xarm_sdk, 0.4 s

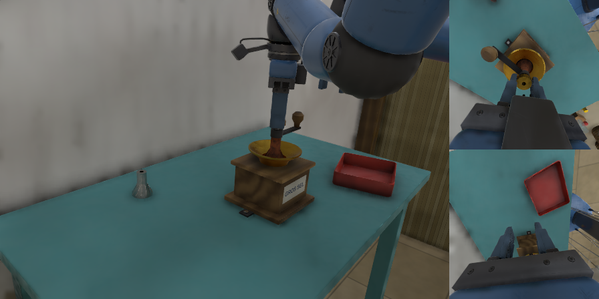R 561 -228 233, 0 0 -100, -97 -22 0, 44. L 510 -4 188, 0 0 -100, -72 69 0, 31. Base. Camera -11 501 391, 76 -55 -36, -57 -82 5
right.set_servo_cartesian([561.1, -228.1, 232.8, -179.9, 0.1, -77.0])
right.set_gripper_position(397)
left.set_servo_cartesian([510.3, -3.6, 188.1, -179.7, -0.1, -133.6])
left.set_gripper_position(276)
base.move(0.0, 0.0, 0.0)

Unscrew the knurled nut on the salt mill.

right.set_servo_cartesian([560.9, -227.8, 233.1, -179.9, 0.1, -77.0])
left.set_servo_cartesian([510.2, -3.6, 188.9, -179.9, -0.3, -82.0])
left.set_gripper_position(246)
base.move(0.0, 0.1, 0.0)
